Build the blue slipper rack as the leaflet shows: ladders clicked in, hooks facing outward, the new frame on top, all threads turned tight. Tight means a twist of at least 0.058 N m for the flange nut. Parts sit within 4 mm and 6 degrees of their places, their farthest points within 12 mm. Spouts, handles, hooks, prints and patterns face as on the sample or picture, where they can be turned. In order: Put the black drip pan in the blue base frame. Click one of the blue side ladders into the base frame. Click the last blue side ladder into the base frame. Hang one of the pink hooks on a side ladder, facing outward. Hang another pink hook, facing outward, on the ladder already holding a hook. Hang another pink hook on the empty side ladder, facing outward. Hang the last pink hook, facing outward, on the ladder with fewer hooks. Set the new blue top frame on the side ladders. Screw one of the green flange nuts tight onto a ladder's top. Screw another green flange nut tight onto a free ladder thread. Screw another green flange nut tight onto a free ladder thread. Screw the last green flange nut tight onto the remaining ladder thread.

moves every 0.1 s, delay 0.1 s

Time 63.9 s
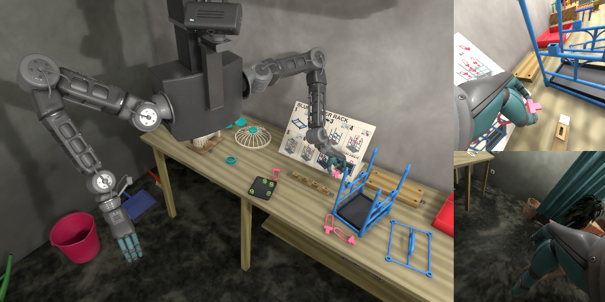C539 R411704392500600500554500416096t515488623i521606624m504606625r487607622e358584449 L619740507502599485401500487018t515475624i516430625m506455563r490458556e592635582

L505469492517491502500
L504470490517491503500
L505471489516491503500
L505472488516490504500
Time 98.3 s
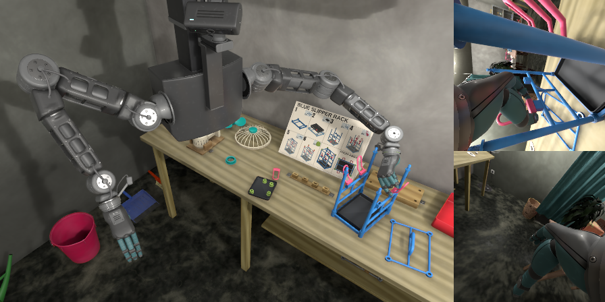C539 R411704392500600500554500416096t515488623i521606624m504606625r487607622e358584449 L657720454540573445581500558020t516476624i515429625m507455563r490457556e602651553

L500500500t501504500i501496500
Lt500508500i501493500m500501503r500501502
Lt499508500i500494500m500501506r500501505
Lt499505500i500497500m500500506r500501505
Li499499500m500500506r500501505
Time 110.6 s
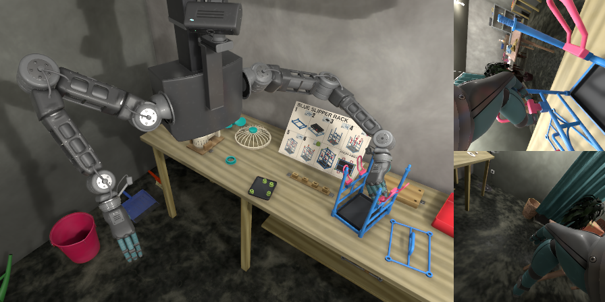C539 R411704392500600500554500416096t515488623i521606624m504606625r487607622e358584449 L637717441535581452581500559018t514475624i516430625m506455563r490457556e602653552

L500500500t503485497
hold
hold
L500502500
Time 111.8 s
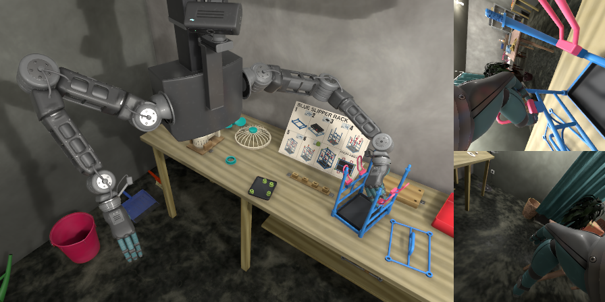C539 R411704392500600500554500416096t515488623i521606624m504606625r487607622e358584449 L637720441535580452581500559018t515476624i516430625m506455563r490457556e602654552

L500500500
hold
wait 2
Lt502490498i501509498
L499502501t500498500i500502500
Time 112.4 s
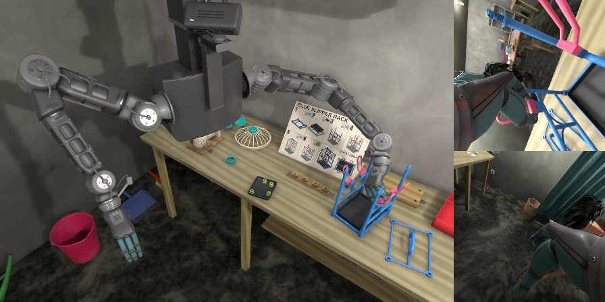C539 R411704392500600500554500416096t515488623i521606624m504606625r487607622e358584449 L637719441535580452581500559018t515476624i516430625m506455563r490457556e602654551

Lt500502500i500498500
Lt500504500i500496500
L500502500t500507500i500493500m500501502r500501502
Lm500501506r500501505
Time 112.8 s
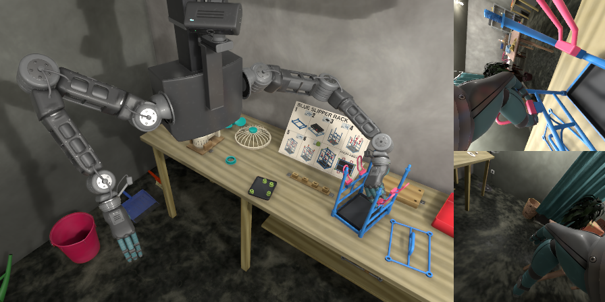C539 R411704392500600500554500416096t515488623i521606624m504606625r487607622e358584449 L636720441535581452581500559025t515480624i515425625m506455563r490457556e602654551

Li500497500m500502507r500503507
Lt501501500m500501507r500502507
Lm500500506
L500499500r500500503
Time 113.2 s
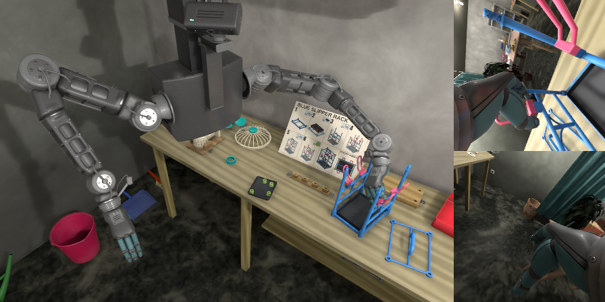C539 R411704392500600500554500416096t515488623i521606624m504606625r487607622e358584449 L637720441535581452581500559029t515484625i515422626m506457572r490460564e602654551

L499498501
L498495503
L496490507500499500500
L494482511500498500500
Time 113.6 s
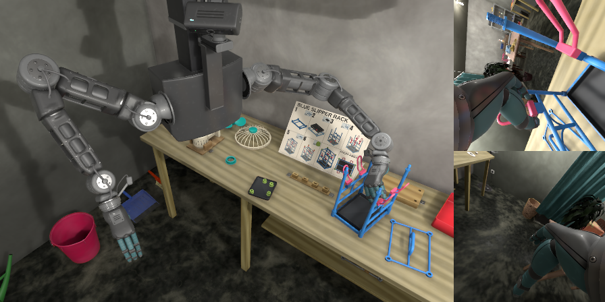C539 R411704392500600500554500416096t515488623i521606624m504606625r487607622e358584449 L636718442535580452581500559029t515484624i515422626m506457574r490460566e601653554

L495474514501497500500
L501465517502493500500
L508459518503490501500
L514457518503487501500
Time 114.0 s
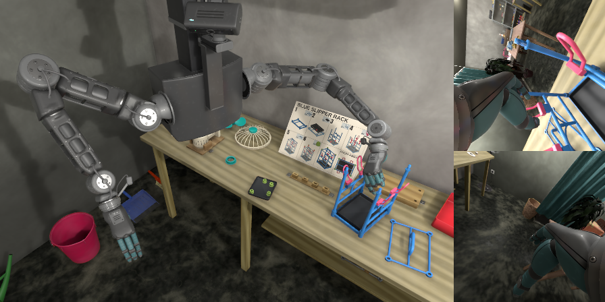C539 R411704392500600500554500416096t515488623i521606624m504606625r487607622e358584449 L636704450539582458575499567029t515484624i515422626m506457574r490460566e601644563

L516457517503486501500
L515456516503486501500
L514457516503487501500
L512461515503490501500
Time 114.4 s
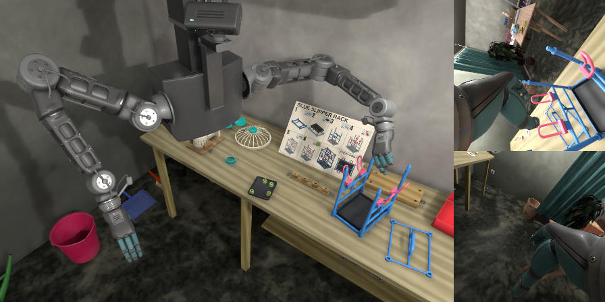C539 R411704392500600500554500416096t515488623i521606624m504606625r487607622e358584449 L642685458545584470559496580029t515484625i515422626m506457574r490460566e599636570

L510468512502492501500
L507478508501495501500
L504488505
L502495502500499500500
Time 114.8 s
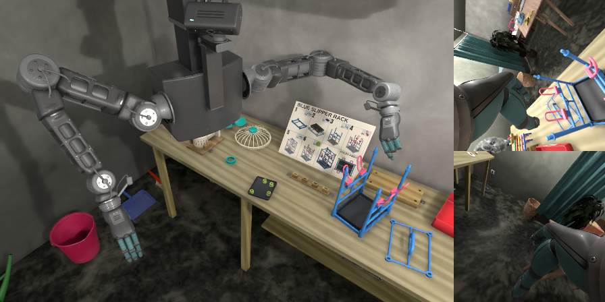C539 R411704392500600500554500416096t515488623i521606624m504606625r487607622e358584449 L645675462546585476553495585029t515484625i515422626m506457574r490460566e598634572

hold
hold
hold
B500500495
B500500484
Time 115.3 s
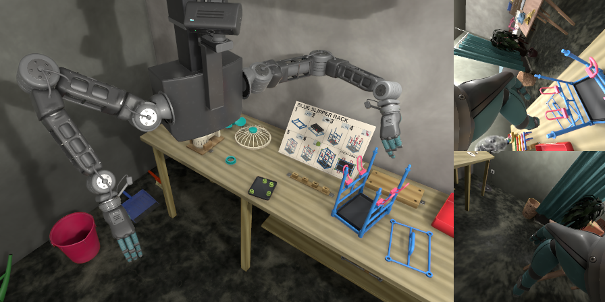C539 R411704392500600500554500416096t515488623i521606624m504606625r487607622e358584450 L645674462547585476553495585029t515484625i515422626m506457574r490460566e598634572

B500500471
B500500459
B500500448
B500500438
